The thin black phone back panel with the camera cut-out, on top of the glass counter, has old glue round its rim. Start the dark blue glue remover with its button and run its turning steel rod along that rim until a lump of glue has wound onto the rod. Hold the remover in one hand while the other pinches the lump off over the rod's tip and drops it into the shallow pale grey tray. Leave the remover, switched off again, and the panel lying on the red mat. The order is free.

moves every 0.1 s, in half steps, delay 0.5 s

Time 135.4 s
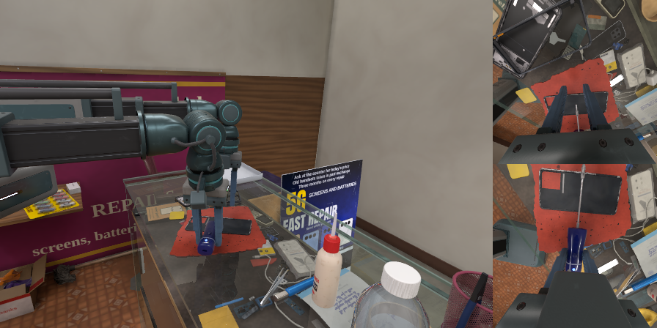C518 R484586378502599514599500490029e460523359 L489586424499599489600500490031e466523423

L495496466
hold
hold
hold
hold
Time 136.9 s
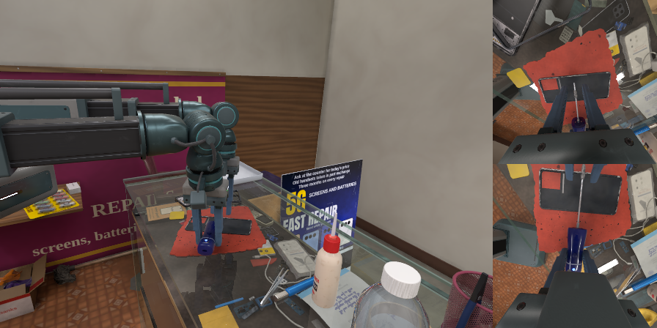C518 R484586378502599514599500490029e460523359 L487586412499599489599500489028e464523413

L498496499500500500497
hold
L498496499500500500497
hold
L497496498501500498497
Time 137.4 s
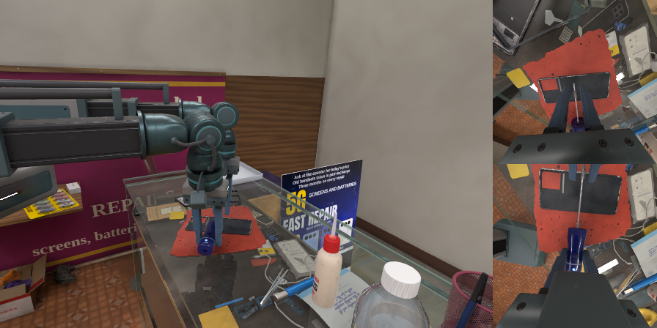C518 R484586378502599514599500490029e460523359 L487586412499599489599500489019e464523413

hold
L497496498500500500497
hold
L497496501500500500497
hold
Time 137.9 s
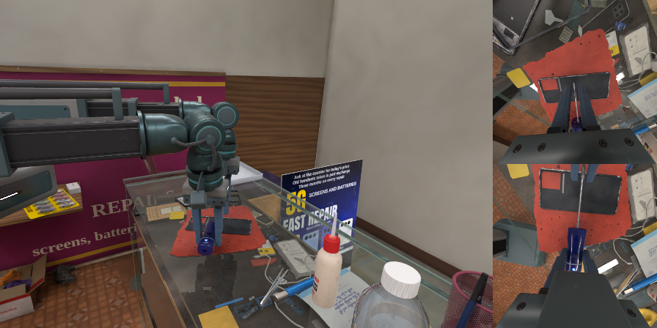C518 R484586378502599514599500490029e460523359 L487586412499599489599500489013e464523413

hold
hold
L498496503
L499496506502500501506
L499496513
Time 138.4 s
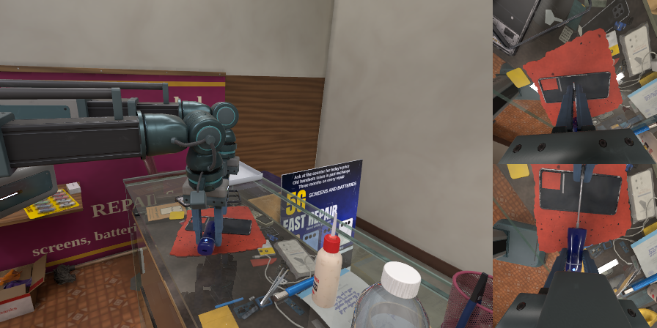C518 R484586378502599514599500490029e460523359 L487586412499599489599500489004e464523413

L500496519
L501496522
L501496522501500498506
L500496523
L500496523503498499506
L500498523
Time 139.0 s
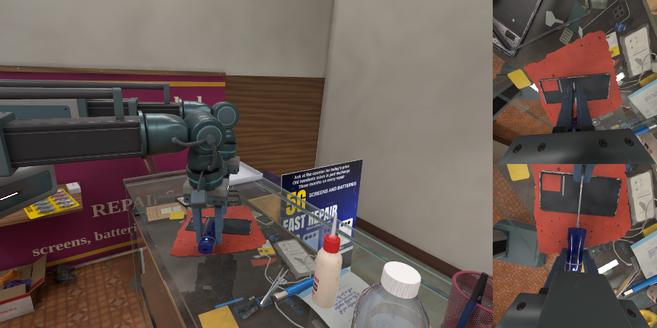C518 R484586379502599515600500490029e460523360 L487586413499599489599500489005e464523413

L501498522
L501498522
L499498521
L500498516
L499498506
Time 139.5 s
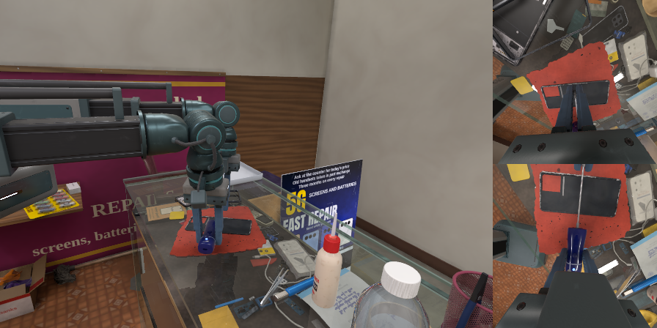C518 R484586379502599515600500490029e460523360 L488586417499599489599500490006e464523417

L498498503
hold
hold
hold
R496498502500510500500 L498498518510502499500
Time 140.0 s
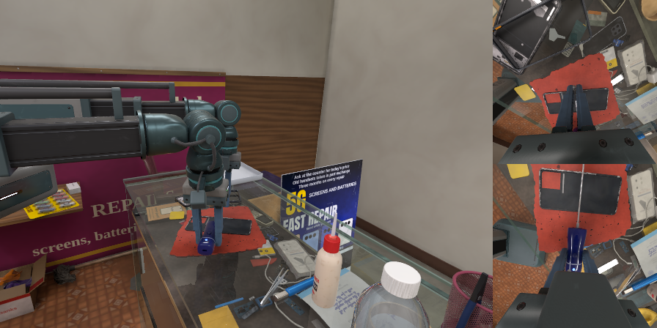C518 R484586378502599514599500490029e460523359 L488586422499599490600500490005e465523421

R496498507500520500500 L501500540517502499500
R495498509500526500500 L503498560525500497500
R495496509500532500500 L504494575533498496500
R495496509500534500500 L504490582535500496500
R495498509499534502500 L502486588535500496500
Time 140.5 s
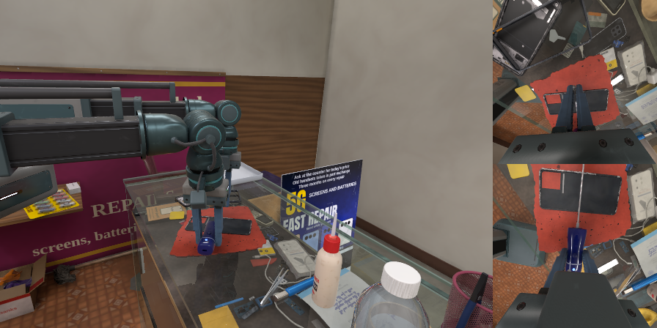C518 R484586378502599514599500489029e460523359 L488586423499600490600500490005e465523421

R495498509499534502500 L502482597534500498500
R495496509500532500500 L500478603533500496500
R494496506500530500500 L499474605533500496500
R494496506500530500500 L498470604530500497500
R494496506500532500500 L499470598527500498500
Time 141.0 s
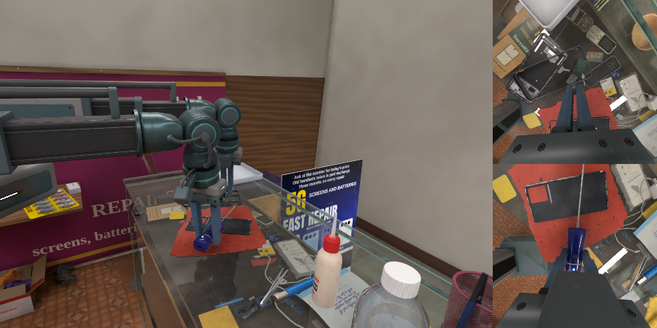C518 R483586381505599513593500462029e458523362 L490585442502599517599500490005e465523423

R491496506499532502500 L498474588523500497500
R491498506499534502500 L495482570514500499500
R492498505500536500500 L493490557
R491496506500536500500 L493494550
R490496505500534500500 L493496550
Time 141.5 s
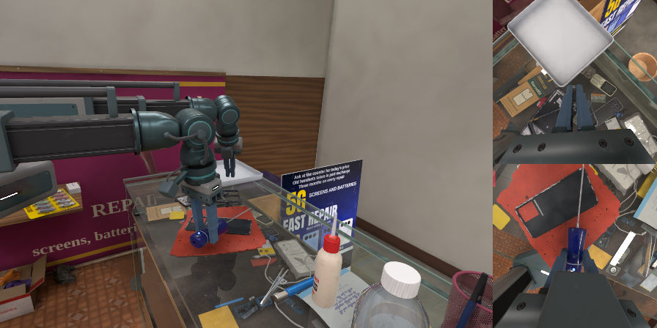C518 R482586383508599510577501436029e456523365 L491580470504590544599500490005e465523432

R490496505500534500500 L493496550
R491498504500536500500 L493496550501500498500
R490498505499536502500 L493496550
R488498504499534502500 L492498547500500500500
R486498503500534500500 L491506534493500500500
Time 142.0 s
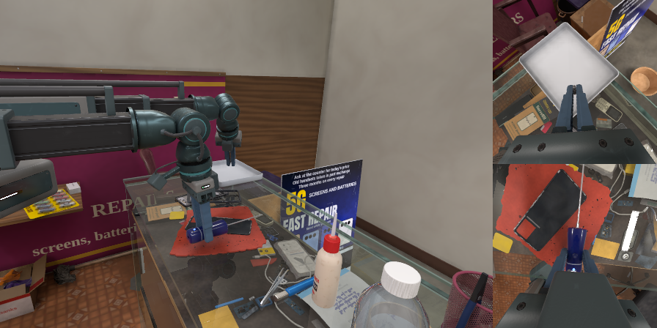C518 R481586385510599507552501415029e453523368 L490577488505586551599501490005e465523443

R486496503500536500500 L490512520486500501500
R485496505500536500500 L489516510480500502500
R486496503500534500500 L491516506480500502500
R489498503500526500500 L492512505483500501500
R492498502500518500500 L493506503488500500500
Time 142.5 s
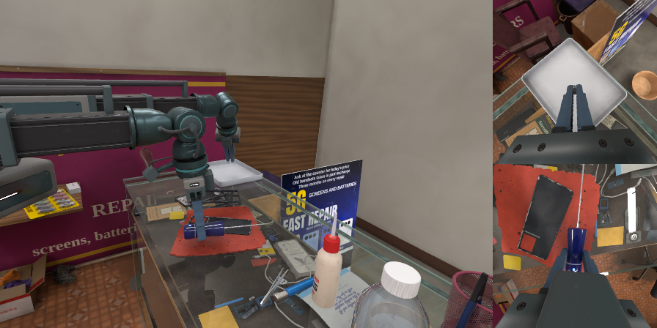C518 R478586387511599503522500402029e451523372 L489578501505586550599500490005e465523455

R495496501500510500500
hold
L497496498500500500500
hold
hold
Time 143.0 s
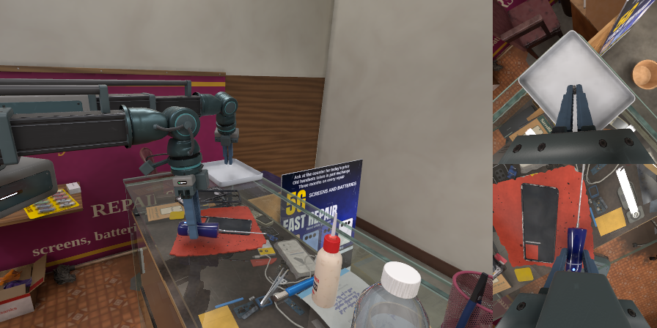C518 R475586388511599499493500400029e448523375 L487582504504593535599500490005e464523467

hold
R498498499
R498500499 L498498499
R497502498 L498500499
R497504498 L498502499
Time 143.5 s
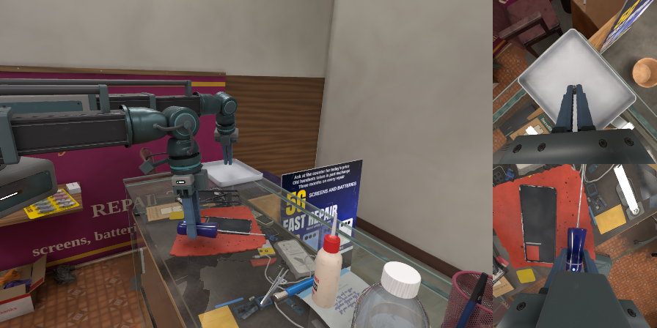C518 R475586388511599499490500401029e447523376 L487583504504594534599500490005e464523468

R498504499 L498504499
R498504499 L498504499
R498506499 L497504498
R498506499 L497504498
R498506499 L498506499
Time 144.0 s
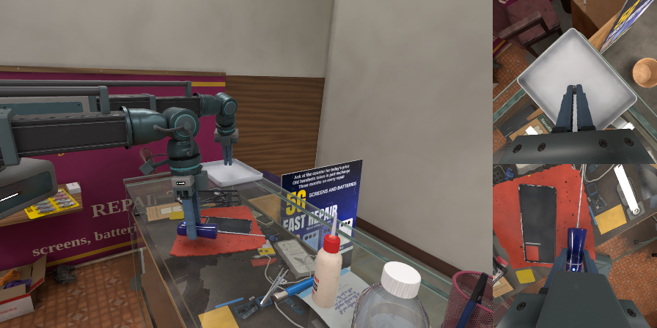C518 R475587388511599499490500401029e447524375 L487583505504594534599500490005e464524468

R499506497 L498506499
R499506497 L498506499
R497504498 L498504499
R497504498 L498502499
R498504499 L497502498
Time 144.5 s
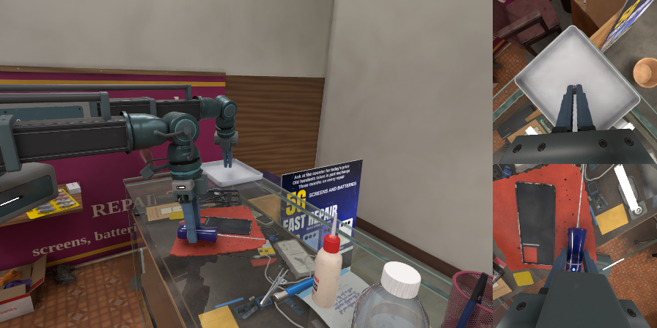C518 R475589388511599499490500401029e447526376 L487586504504594534599500490005e464526468

R498496499 L498494499
hold
hold
hold
hold
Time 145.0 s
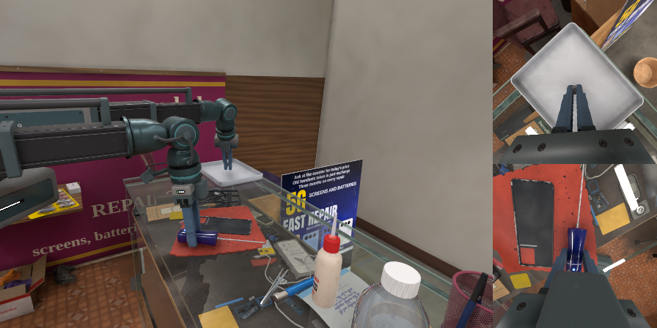C518 R475591388511599499490500401029e447529375 L487588505504594534599500490005e464529468

R498496499500500500517 L498496499500500500525
hold
hold
hold
hold
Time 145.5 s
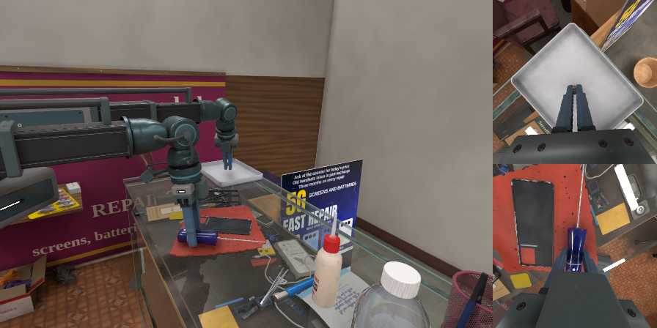C518 R475591388511599499490500401029e447528375 L487588505504594534599500490005e464528468

hold
hold
hold
hold
R497490498e500492500 L497488498e500492500
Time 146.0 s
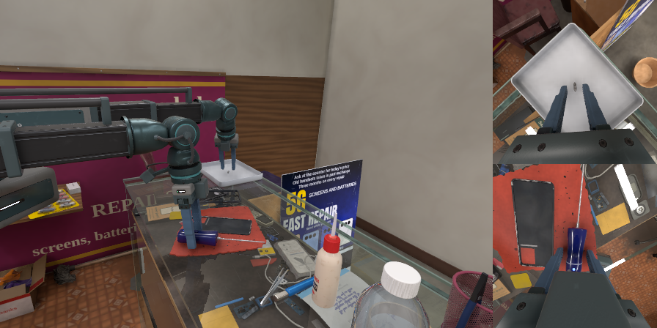C518 R475591388511599499490500401046e447528376 L487588505504594534599500490030e464528469

R497474498e500478500 L497474498e500478500
R499460497e500464500 L499458497e500464500
R499456497e500460500 L499456497e502460501
R498466499e500470500 L498464499e499470502
R498482499
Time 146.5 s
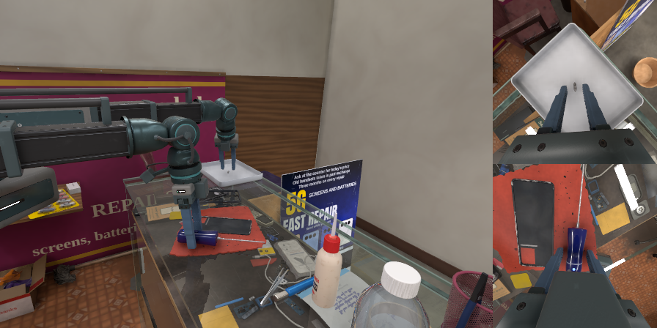C518 R475591388511599499490500401046e447528376 L487588505504594534599500490030e464528469

hold
R498498499
hold
hold
hold
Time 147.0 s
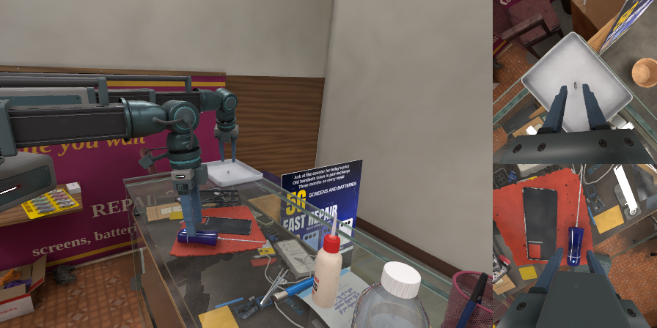C518 R475583388511599499490500401046e447520375 L487579505504594534599500490030e464520468

hold
R503498511501500505500
R504498524502500513500
R507498530501500514500
R507498527502500513500
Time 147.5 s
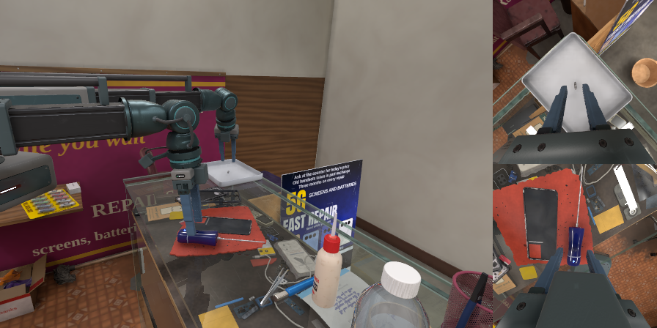C518 R475583388511599499490500401046e447520375 L487579505504594534599500490030e464520468

R502496515
R500496504501500503500
hold
hold
hold
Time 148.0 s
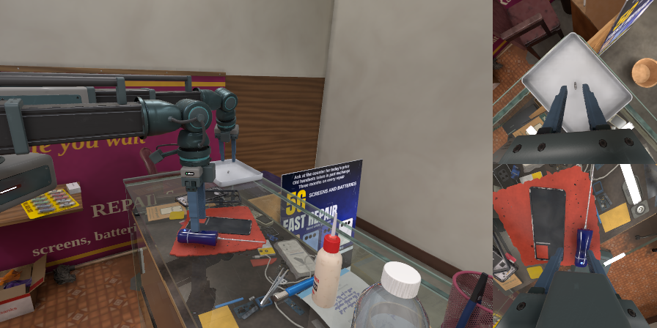C518 R477583393503600500490500401046e453520379 L487580505504594534599500490030e464520469

hold
hold
R497498498
R497500498 L498498499
R498502499 L498500499
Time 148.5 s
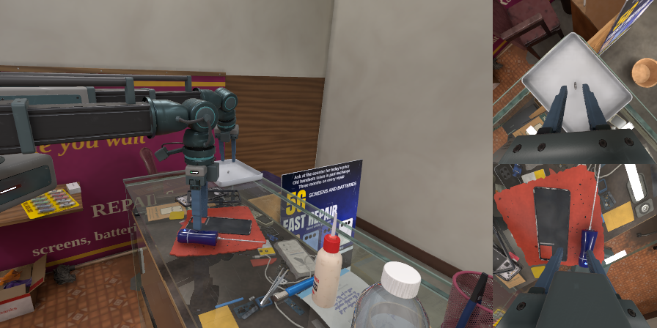C518 R477583395500600500490500401046e456520381 L487579505504594534599500490030e464520468

R498502499 L498502499
R498502499 L497502498
R498504499 L497502498
R498504499 L498504499
R499504497 L498504499
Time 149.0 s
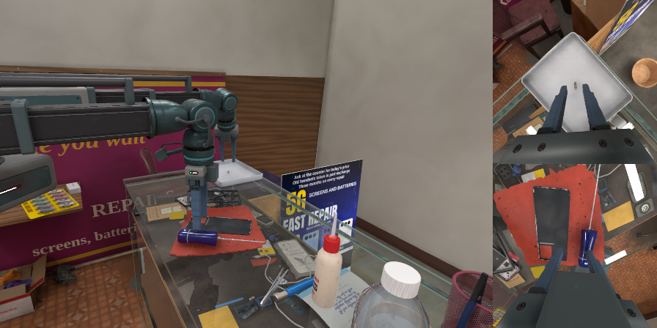C518 R477584395500600500490500401046e456520381 L487580505504594534599500490030e464520468

R498506499 L498504499
R498496499e500498500 L498494499e500498500
R501494498500500500500e500496500 Le500496500
hold
hold
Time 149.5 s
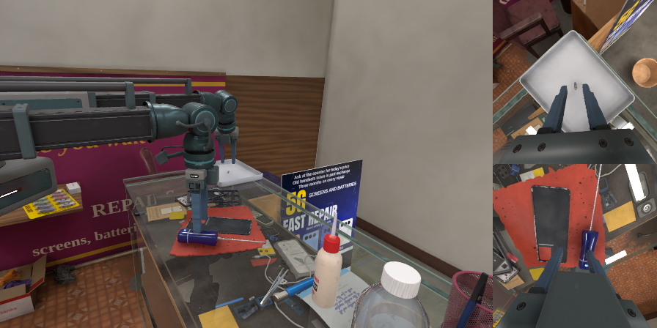C518 R477585395500600500490500401046e456522381 L487582505504594534599500490030e464522468

hold
R498492499 L498492499
R498482499e501484498 L498480499e502484501
R498466499e501468498 L498464499e500468500
R498450499e500458500 L499450497e499458497
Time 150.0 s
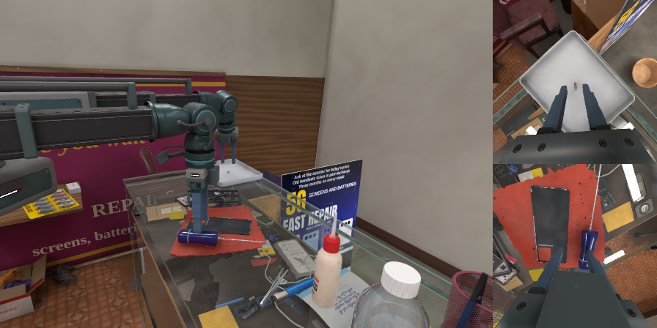C518 R477585395500600498490498401046e456522383 L487582505504594534599500490030e464522469

R498440499e500454500 L499438497e499454495
R498438499e500456500 L497438498e499456495
R497440498e500456500 L497440498e499456497
R497440498e500456500 L498442499e500456500
R498440499e502456501 L498442499e502456501
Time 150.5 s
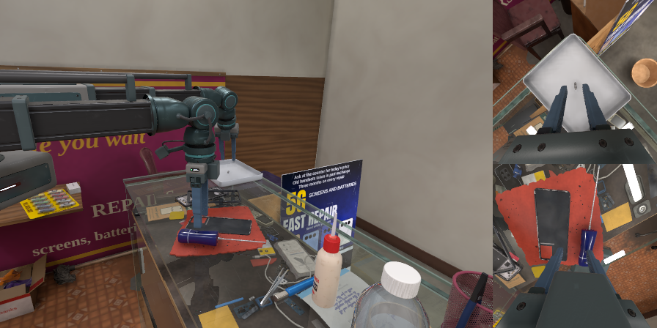C518 R477581395500600499490499401046e456519382 L487577505504594534599500490030e464519468

R498442499e502456501 L498444499e501456503
R498450499e502456501 L498450499e500456507
R498464499e500468500 L498466499e500468507
hold
L497496498
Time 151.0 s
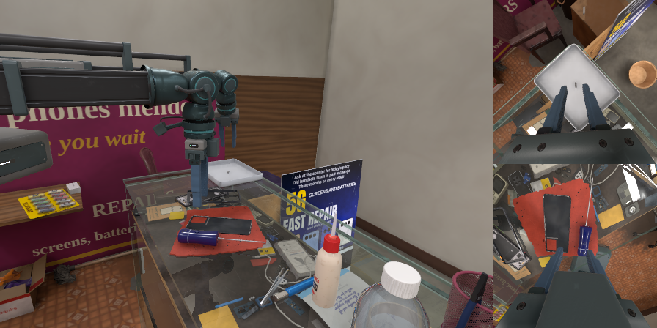C518 R477568395500600499490499401046e456506382 L487564505504593536599500490030e464506468

hold
hold
R497496498
hold
hold
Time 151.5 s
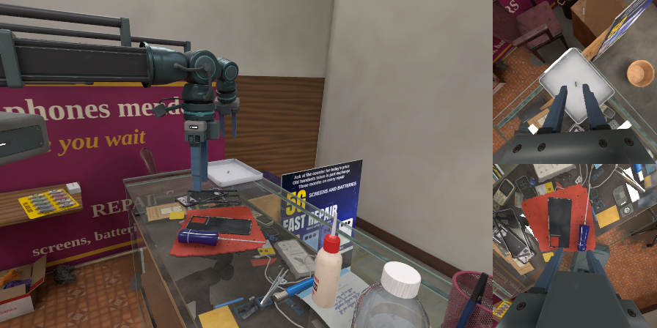C518 R477560395500600499490499401046e456497382 L487556505504594534599500490030e464497469

hold
hold
hold
hold
hold
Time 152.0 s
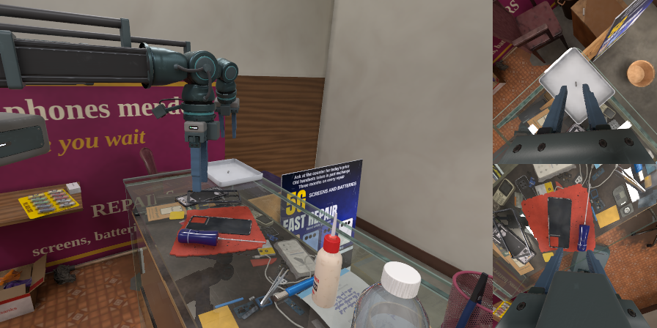C518 R477560395500600499490499401046e456497382 L487557505504594534599500490030e464497468

hold
hold
hold
hold
hold
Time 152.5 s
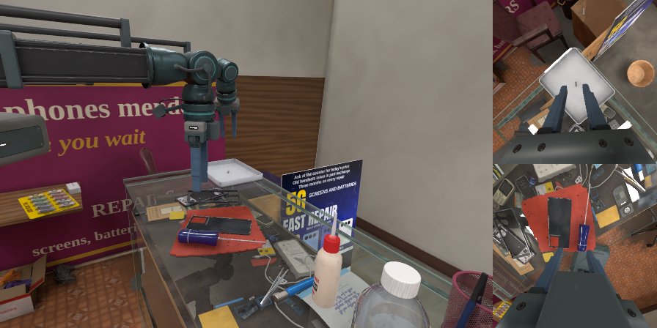C518 R477560395500600499490499401046e456497382 L487557505504594534599500490030e464497468

done
